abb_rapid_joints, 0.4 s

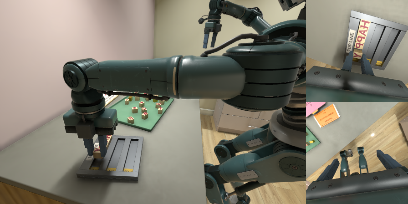R joints 127 37 -99 104 -59 97 -114, 394 -136 277, 0 0 -100, 0 -100 0, 110. L joints 93 88 -100 71 -88 83 -70, 358 649 46, 0 0 -100, -79 -62 -1, 23. Torso joints 333. Base. Camera 60 784 338, 57 -70 -43, -77 -64 3
T_ROB_R: MoveAbsJ [126.6,37.2,-98.6,104.1,-58.6,96.6,-113.5], vmax, fine, tool0;
T_ROB_R: g_MoveTo 110.0;
T_ROB_L: MoveAbsJ [93.4,88.4,-100.2,70.9,-87.8,83.3,-69.6], vmax, fine, tool0;
T_ROB_L: g_MoveTo 22.8;
Set_torso [333.2];
Set_base [0.0,0.0,0.0];

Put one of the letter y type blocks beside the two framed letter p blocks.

T_ROB_L: MoveAbsJ [92.7,87.6,-100.6,70.2,-87.1,82.7,-69.6], vmax, fine, tool0;
T_ROB_L: g_MoveTo 11.7;
Set_base [-0.2,-0.1,0.0];
